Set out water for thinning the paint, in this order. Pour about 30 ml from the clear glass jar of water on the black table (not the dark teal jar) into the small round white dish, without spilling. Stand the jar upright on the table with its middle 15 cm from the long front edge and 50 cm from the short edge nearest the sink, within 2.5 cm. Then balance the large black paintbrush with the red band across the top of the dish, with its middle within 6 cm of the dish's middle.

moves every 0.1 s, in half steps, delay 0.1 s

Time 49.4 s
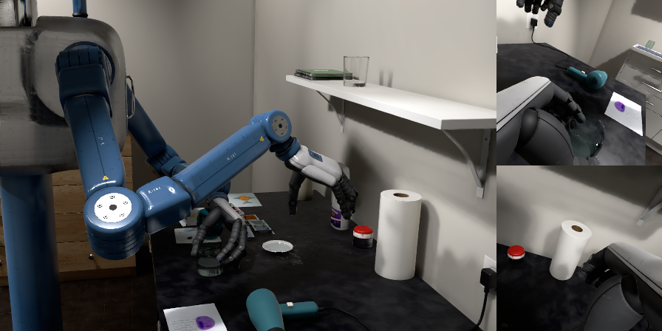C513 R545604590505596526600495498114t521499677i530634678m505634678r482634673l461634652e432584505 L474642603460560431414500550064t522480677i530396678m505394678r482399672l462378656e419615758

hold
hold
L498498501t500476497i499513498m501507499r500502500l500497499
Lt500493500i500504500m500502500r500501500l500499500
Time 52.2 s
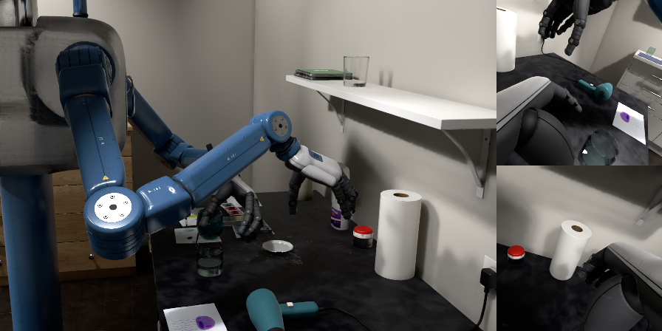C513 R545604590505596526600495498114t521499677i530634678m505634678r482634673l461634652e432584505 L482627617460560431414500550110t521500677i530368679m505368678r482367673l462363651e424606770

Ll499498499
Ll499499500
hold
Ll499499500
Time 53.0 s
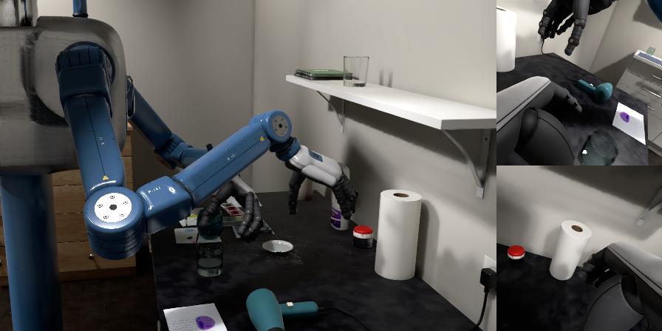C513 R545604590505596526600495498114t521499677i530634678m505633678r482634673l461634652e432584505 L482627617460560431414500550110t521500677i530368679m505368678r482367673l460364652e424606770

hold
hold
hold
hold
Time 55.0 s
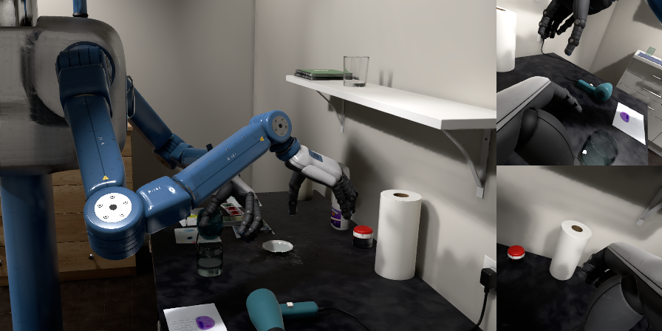C513 R545604590505596526600495498114t521499677i530634678m505633678r482634673l461634652e432584505 L482627617460560431414500550110t521500677i530368679m505368678r482367673l460366652e424606770

hold
hold
hold
hold
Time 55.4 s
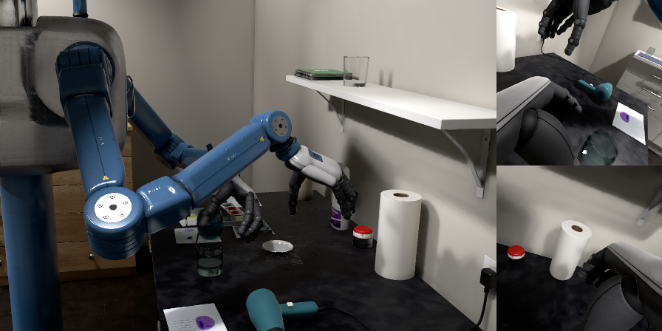C513 R545604590505596526600495498114t521499677i530634678m505634678r482634673l461634652e432584505 L482627617460560431414500550110t521500677i530368679m505368678r482367673l460366652e424606770

hold
hold
hold
Lt500501500i498497500m500508498r500502500
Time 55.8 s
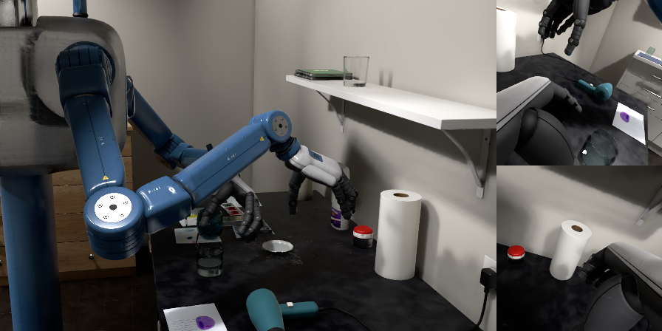C513 R545604590505596526600495498114t521499677i530634678m505633678r482634673l461634652e432584505 L482627617460560431414500550110t521500677i530368679m505368678r482367673l460366652e424606770

Lt500506500i496492500m500533488r500524496l502511503
Lt500512500i493487499m502562458r502563471l505545500
Lt500513499i493488498m503557437r503567443l510576471
Lt501509498i496493498m503532444r503544430l507563437
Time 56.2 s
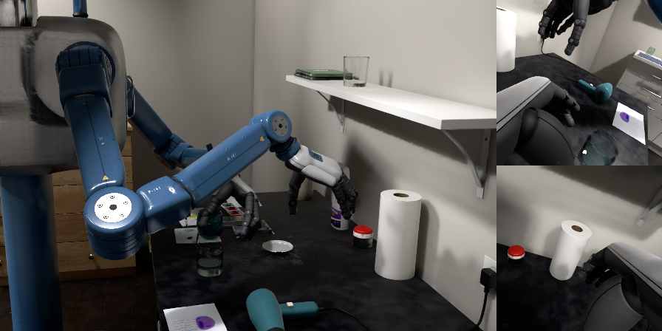C513 R545604590505596526600495498114t521499677i530634678m505634678r482634673l461634652e432584505 L482627617460560431414500550103t521507677i526359678m505407662r483399666l463384656e424606770

Lr502514458l504530439
hold
Lm500500498r500500497l500498488
Lr500500497l500498495
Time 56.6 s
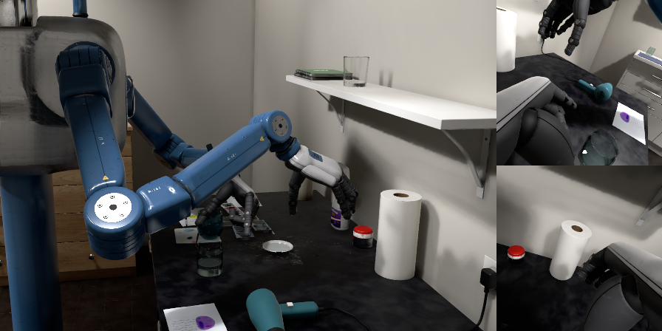C513 R545604590505596526600495498114t521499677i530634678m505634678r482634673l461634652e432584505 L482627617460560431414500550099t522515675i522352676m509438606r486443600l470447590e424606770

L499496502499502498500t500491502i500503501r500499494l500498496
L498494507499506496500t499488502i499506502
L495490512500510494500t500486501i500509501
L493486519499516490500t500488500i500510501
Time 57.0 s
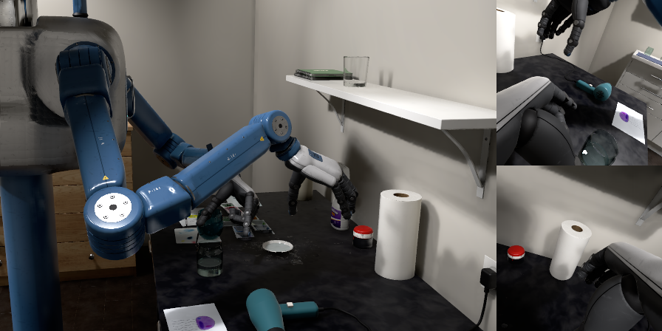C513 R545604590505596526600495498114t521499677i530634678m505634678r482634673l461634652e432584505 L482626618460561432415501552090t522508677i522355677m508438606r486443595l470444584e425606770

L491482526497524488500t500490500i500510500
L490480532496530487500t500490500i500509500
L489476534498534484500t500490500i500510500
L487472535497536482500t500489500i500510500
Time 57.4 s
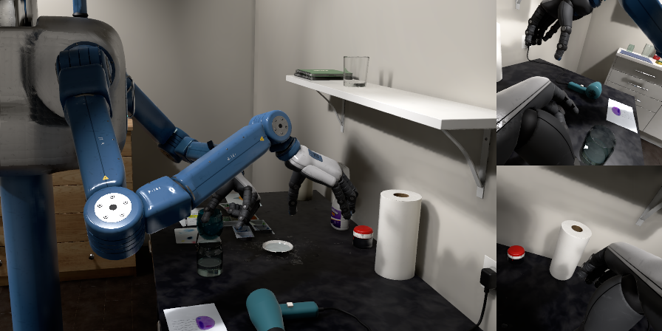C513 R545604590505596526600495498114t521499677i530634678m505633678r482634673l461634652e432584505 L481624623455563437424509564069t522494677i521369678m508438606r486443594l470444584e429600775

L485474535495536483500t500490500i500511500
L486476537496536485500t500491496i500511500
L484478540496536485500t500492491i500511496
L485478542497536482500t500491484i500510489
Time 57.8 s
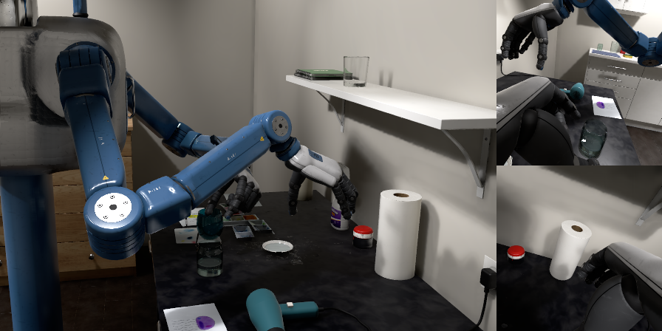C513 R545604590505596526600495498114t521499677i530634678m505634678r482634673l461634652e432584505 L478619630449568448444519580049t522480676i522382678m508438606r486443594l470444584e432596777

L483482542497536482500t500494487i500510484
L481484543498536484500t500497492i501509483
L479486545498536484500t501496493i502509489
L480488547498538484500t502493494i502509495e519480503
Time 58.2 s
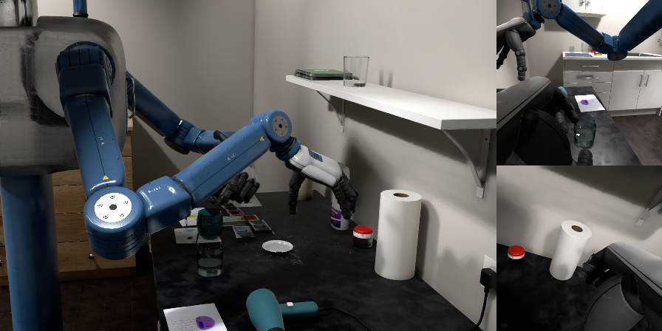C513 R545604590505596526600495498114t521499677i530634678m505633678r482634673l461634652e431584505 L475616639447574459468527591032t522471660i522398661m508438606r486443594l470444584e434593778

L479490550498538484500t502490496i501509499
L479490552498536484500t501491499i500505500
L477492552498536484500i501505500
L476494555498538484500
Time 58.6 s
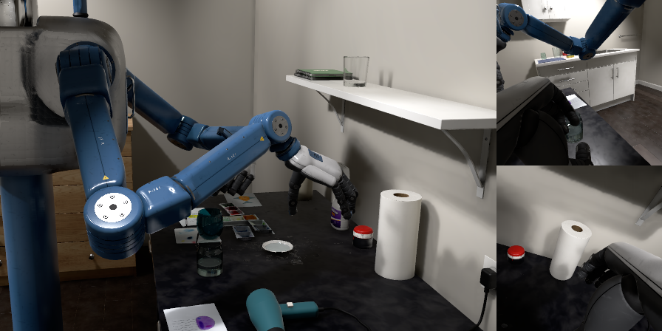C513 R545604590505596526600495498114t521499677i530634678m505634678r482634673l461634652e431584505 L471614650448580470495532595017t524461655i524407657m509438606r486443594l470444584e436589780

L476496555498538484500
L476498555498536484500t500499500
L474496555500536484500
L474496557500536484500t500498500
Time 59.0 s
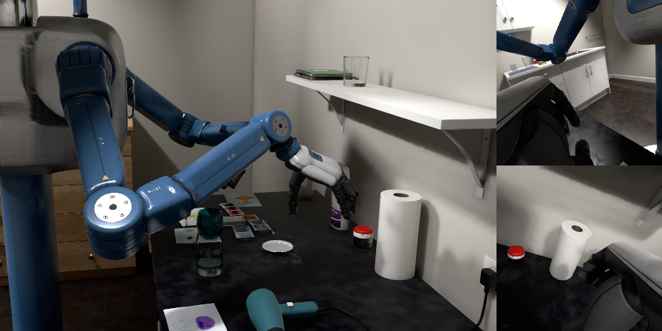C513 R545604590505596526600495498114t521499677i530634678m505634678r482634673l461634652e431584505 L467614661453586480522533592012t524458655i525410657m509438606r486443594l470444584e437587782

L476496556500536484500t500500499i500502499m500500499e511476511
L474498557498538484500t500497498i500505498m500500497r500500497l501500498e510476514
L474498557500538484500t500501500i499500500m500499500r500501500l501500500
L474498557500536484500t501497500i500502500m500499500r500500499
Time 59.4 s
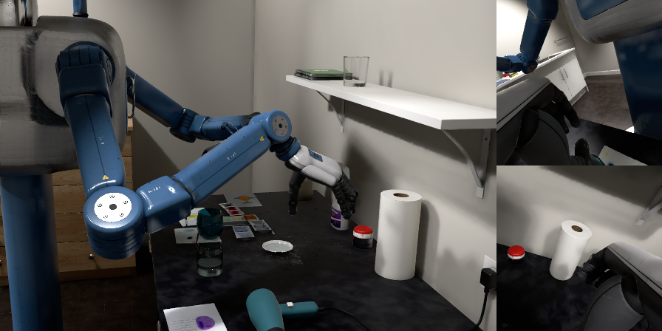C513 R545604590505596526600495498114t521499677i530634678m505634678r482634673l461634652e431584505 L463614673461591489548530582010t524457654i525412656m509438604r486443593l470444584e438582786

L474496557500536484500t500500501i499498501m500500502r500500501
L473496558498536484500i500499500l500500501
L473498558498536484500r500500501
L473502559500536484500
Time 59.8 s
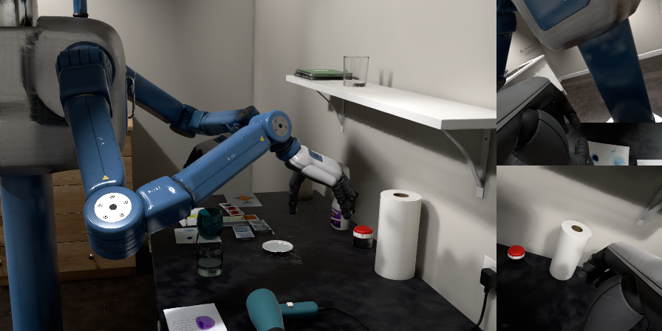C513 R545604590505596526600495498114t521499677i530634678m505633678r482634673l461634652e431584505 L458614684471596496571524566009t524455654i525411656m509438605r486443593l470444584e437579790

L474510561500536484500
L472522564500536484500e489468534
L471538566500536484500e485460542
L470556571500534484500e472472541
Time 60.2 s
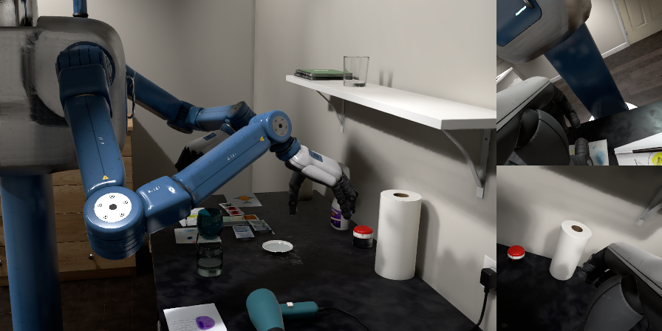C513 R545604590505596526600495498114t521499677i530634678m505634678r482634673l461634652e431584505 L454617697483599500587515546010t524456655i525411656m509438605r486443594l470444585e433575796

L469572569498532486500
L471582566499528488500
L476584556499522490500
L479580545500516492500
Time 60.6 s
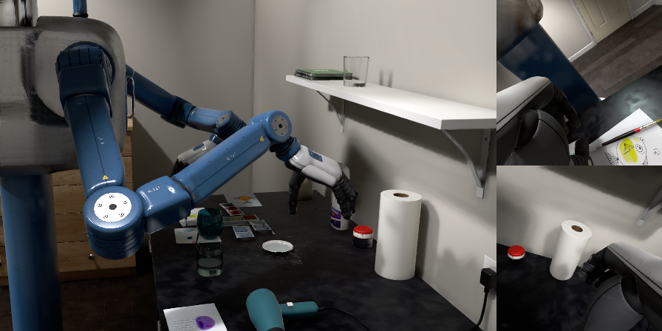C513 R545604590505596526600495498114t521499677i530634678m505634678r482634673l461634652e431584505 L449631710494600500597506525010t524456655i525411656m509438605r486443594l470444585e425572804

L485570535500512494500
L487556529500508494500
L491542521501506496500
L492528515
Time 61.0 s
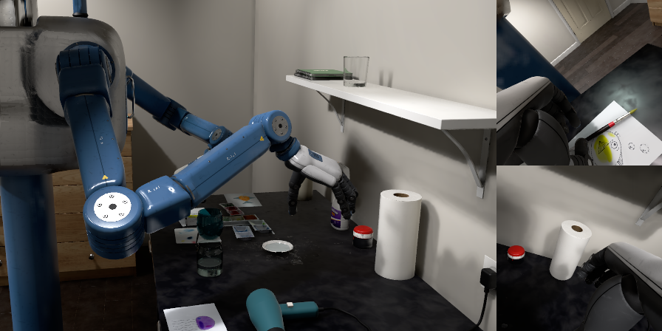C513 R545604590505596526600495498114t521499677i530634678m505634678r482634673l461634652e431584505 L446646718499600500599501515010t524456655i525411656m509438605r486443594l470444585e417575807

L494516510501502498500
hold
hold
L498498501
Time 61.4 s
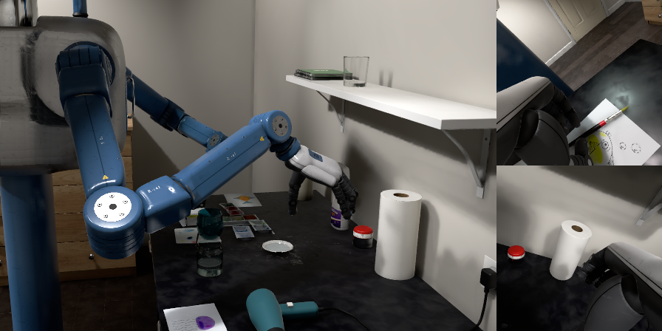C513 R545604590505596526600495498114t521499677i530634678m505634678r482634673l461634652e431584505 L446650720500600500599500514010t524456655i525411656m509438605r486443594l470444585e416576808

hold
hold
hold
L496500501t500499500
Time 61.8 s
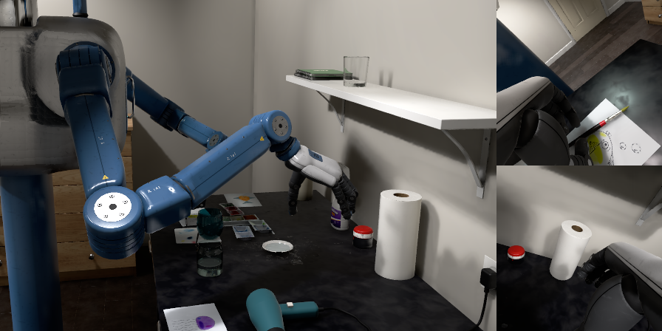C513 R545604590505596526600495498114t521499677i530634678m505634678r482634673l461634652e431584505 L446650720500600501599499514010t524456655i525411656m509438605r486443594l470444585e416576808

L494504500t500497499i500502499m500500499r500500499l500500499
L492508500t500499500i499500500m500499500r499500500l501500500
L491508498t500498499i500502499m500500499r500500499l500500499
L492508500t501497499i501503499m500500496r500500496l501499497
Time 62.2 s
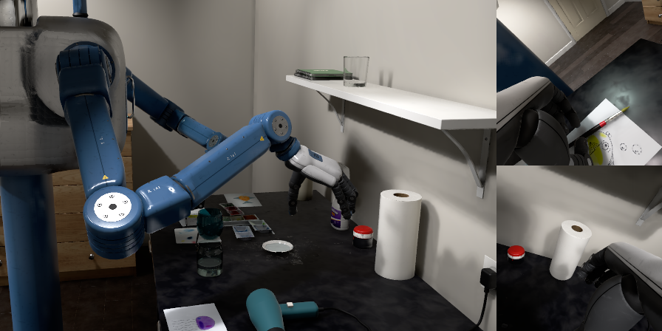C513 R545604590505596526600495498114t521499677i530634678m505633678r482634673l461634652e431584505 L445651720500600501599500514008t524454654i525411656m509438605r486443594l470444584e415576808

L492510500t501496499i501504499
L494510502t500502501i500499501m500500502r500500501l500500502
L496510501m500500503l500500502
L498510501i499498501m500500503r500500503l500500502
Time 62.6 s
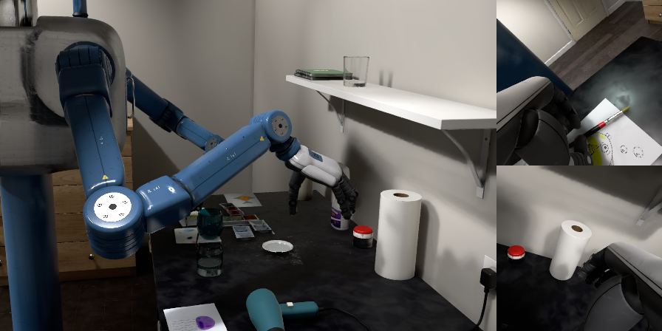C513 R545604590505596526600495498114t521499677i530634678m505634678r482634673l461634652e431584505 L444654720500600501599500514004t525451654i526414655m509438602r486443591l470444582e414577808

L498508501m500500501l501501501
L498506501m500500501
hold
L496504501
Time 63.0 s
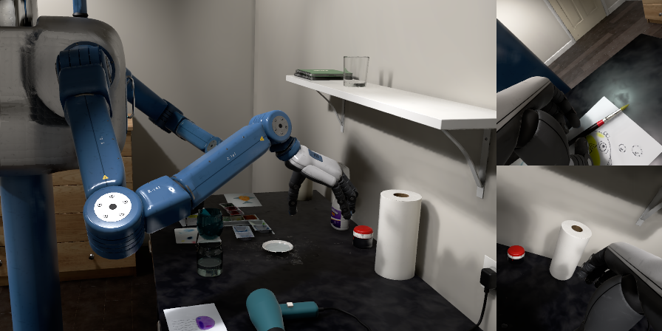C513 R545604590505596526600495498114t521499677i530634678m505633678r482634673l461634652e431584505 L444656720500600501599500514009t524455655i525412656m509439605r486443594l470445585e414578807

hold
L498504501
L498504501
L498504501
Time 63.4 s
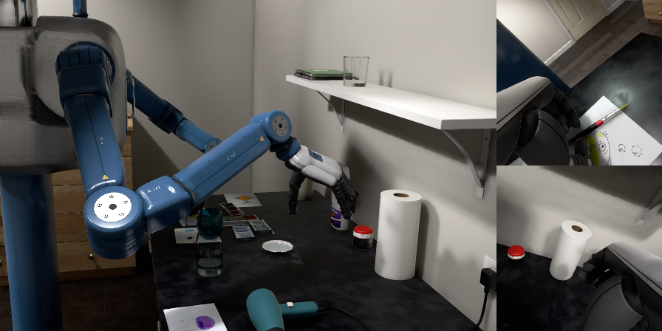C513 R545604590505596526600495498114t521499677i530634678m505634678r482634673l461634652e431584505 L444656720500600500599499514009t524455655i525412656m509439605r486443594l470445585e414578807

L499504502
hold
L498504501
L498498501
